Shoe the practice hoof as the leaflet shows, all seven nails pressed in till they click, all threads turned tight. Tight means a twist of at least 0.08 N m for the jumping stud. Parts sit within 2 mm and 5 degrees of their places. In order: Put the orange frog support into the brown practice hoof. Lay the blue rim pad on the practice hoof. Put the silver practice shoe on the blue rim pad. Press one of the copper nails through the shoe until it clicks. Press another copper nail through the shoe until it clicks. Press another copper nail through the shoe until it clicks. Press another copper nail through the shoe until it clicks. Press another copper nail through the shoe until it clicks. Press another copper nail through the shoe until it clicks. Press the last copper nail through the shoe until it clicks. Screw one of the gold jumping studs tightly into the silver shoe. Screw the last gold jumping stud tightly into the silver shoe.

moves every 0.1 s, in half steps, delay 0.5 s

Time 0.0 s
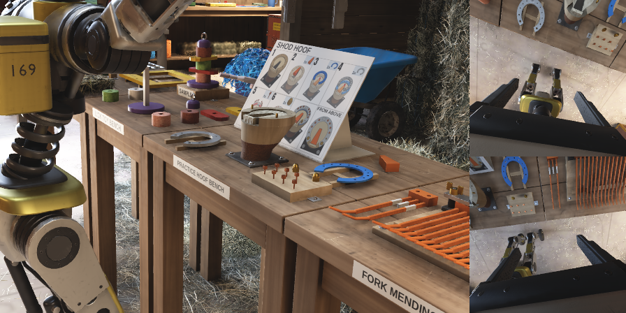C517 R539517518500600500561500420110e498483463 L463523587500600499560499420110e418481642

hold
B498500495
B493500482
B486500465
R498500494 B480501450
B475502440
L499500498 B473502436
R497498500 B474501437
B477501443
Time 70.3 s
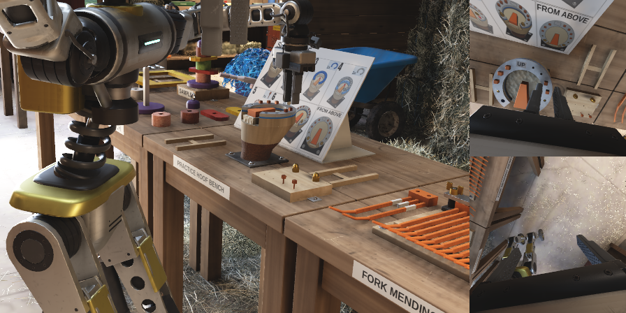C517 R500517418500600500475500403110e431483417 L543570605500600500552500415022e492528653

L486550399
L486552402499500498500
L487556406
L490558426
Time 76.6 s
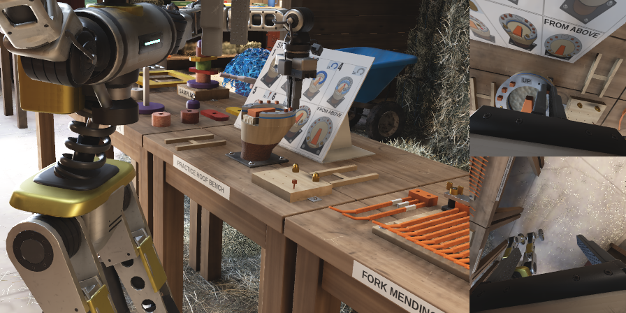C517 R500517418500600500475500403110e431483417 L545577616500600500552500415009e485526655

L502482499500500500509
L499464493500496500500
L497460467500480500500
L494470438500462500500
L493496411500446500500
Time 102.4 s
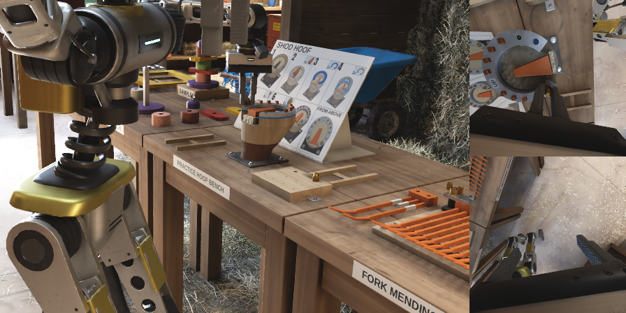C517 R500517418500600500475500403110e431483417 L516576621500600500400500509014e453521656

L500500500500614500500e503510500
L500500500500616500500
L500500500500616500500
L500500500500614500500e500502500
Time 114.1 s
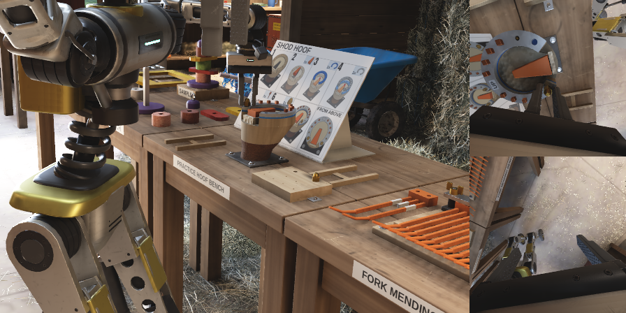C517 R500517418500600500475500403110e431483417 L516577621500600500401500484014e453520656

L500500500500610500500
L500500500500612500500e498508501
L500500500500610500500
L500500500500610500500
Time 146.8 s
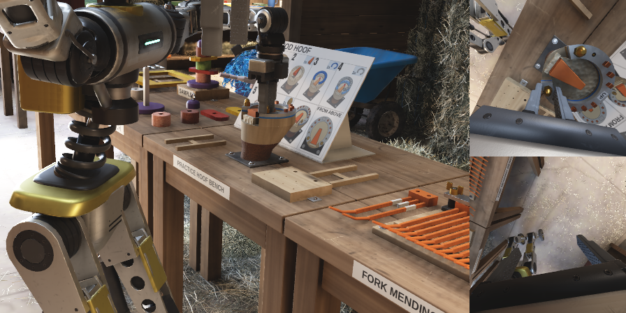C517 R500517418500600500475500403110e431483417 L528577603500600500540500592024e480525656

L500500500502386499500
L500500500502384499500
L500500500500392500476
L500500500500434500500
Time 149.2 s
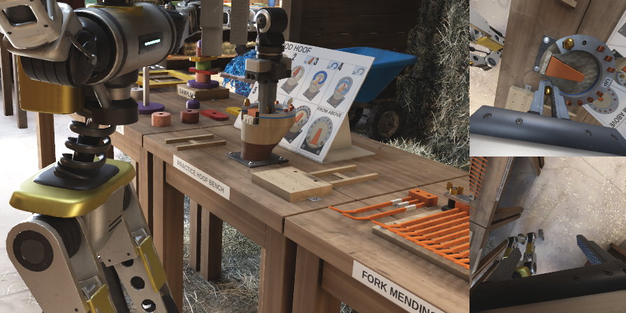C517 R500517418500600500475500403110e431483417 L527577603500600500589500545014e479525656

L500500500498614501500
L500500500501614502500
L500500500500606500500
L500500500500566500500
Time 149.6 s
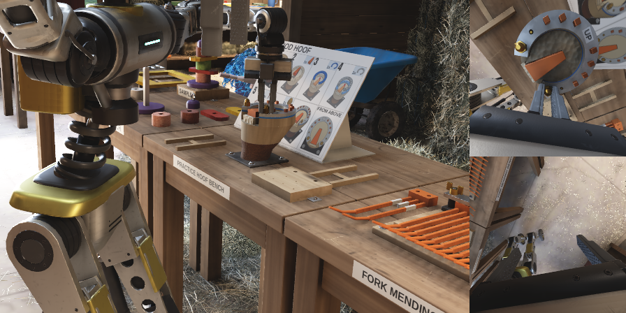C517 R500517418500600500475500403110e431483417 L528577603500600500592500462014e479525656

L500500500500524500500
hold
hold
L500500500500502500510
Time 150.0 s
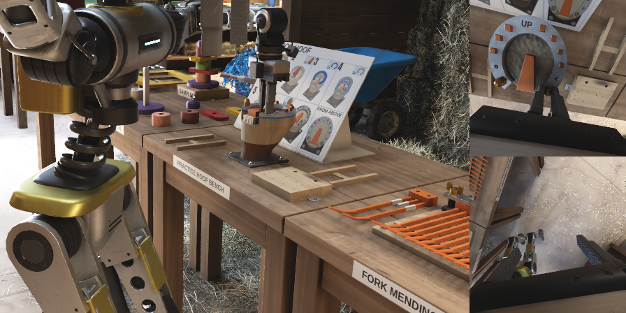C517 R500517418500600500475500403110e431483417 L527577603500600500533500406016e479525656

L500500500500502500508
hold
hold
hold
hold
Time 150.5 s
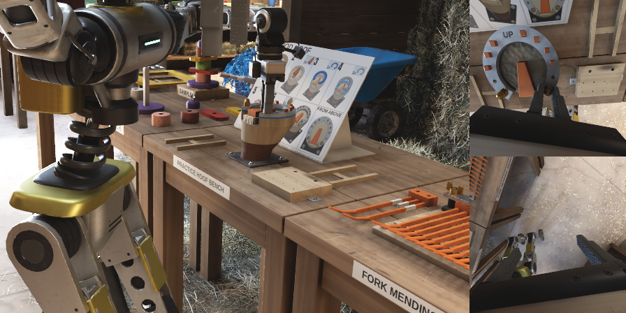C517 R500517418500600500475500403110e431483417 L527577603500600500524500403016e479525656

L500482500
L500460500500496500540
L502440496500480500540
L504430492500458500540
L506438488500432500528
L508452484501414502500
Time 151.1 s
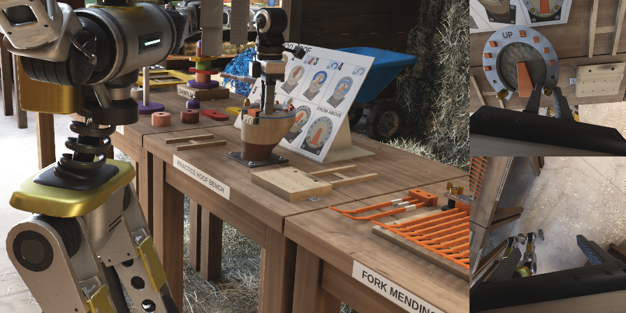C517 R500517418500600500475500403110e431483417 L527577603500600500523500403024e479525656

L508462481500406500500
L508466481500404500500
L506468485500408500500
L507472487500418500500
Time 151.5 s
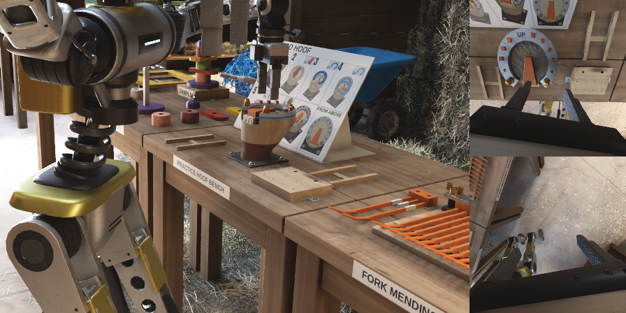C517 R500517418500600500475500403110e431483417 L528563601501600500545500410077e484525655

L505480491500440500500e518496491
L504488492500460500500e509494493
L502494496500480500500
L500498500500494500500
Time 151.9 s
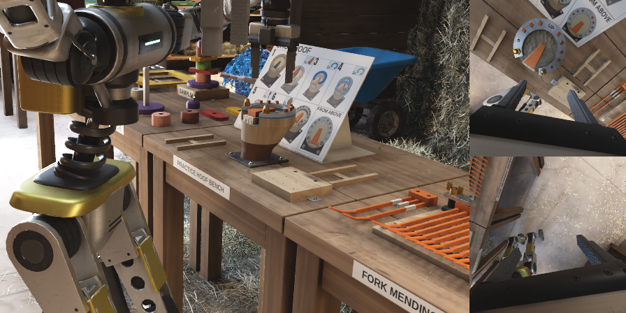C517 R500517418500600500475500403110e431483417 L530555598500600500592500461080e493526652

L500500500
hold
hold
hold
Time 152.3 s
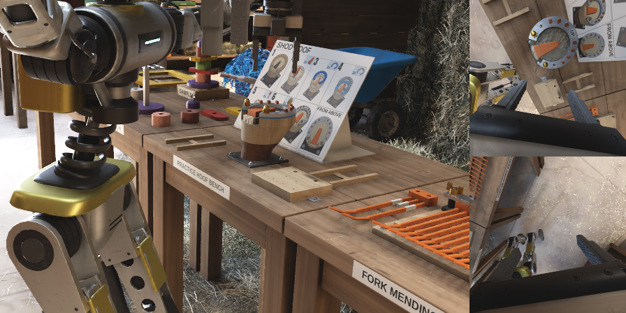C517 R500517418500600500475500403110e431483417 L531551595500600500600500501080e496526651

hold
hold
hold
hold
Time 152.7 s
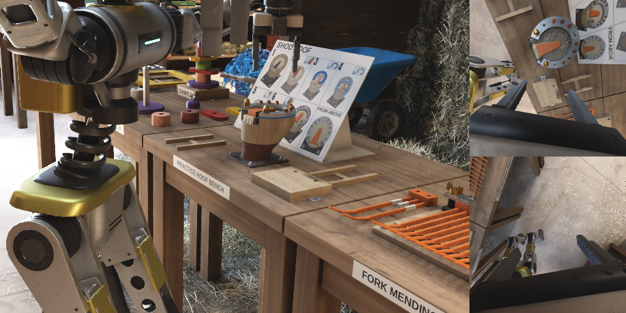C517 R500517418500600500475500403110e431483417 L531550595500600500600500502080e496526651

hold
hold
hold
hold
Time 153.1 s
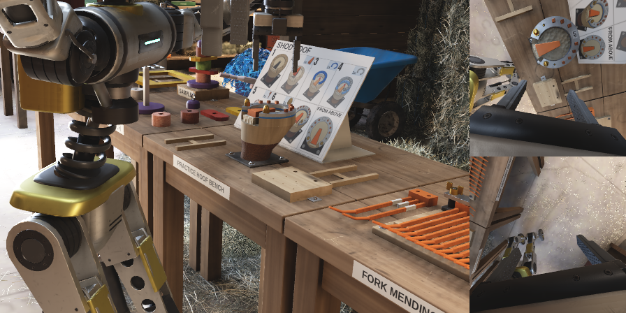C517 R500517418500600500475500403110e431483417 L531550595500600500600500502080e496526651

hold
hold
hold
hold
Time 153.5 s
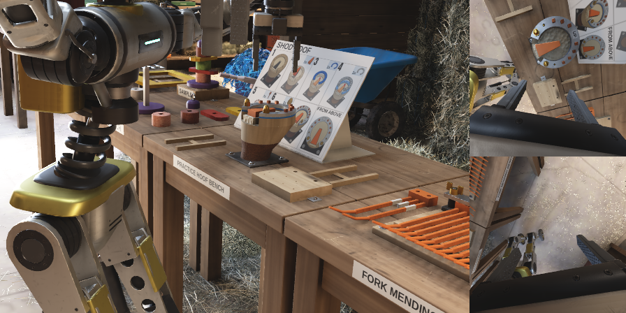C517 R500517418500600500475500403110e431483417 L531550595500600500600500502080e496526651

done
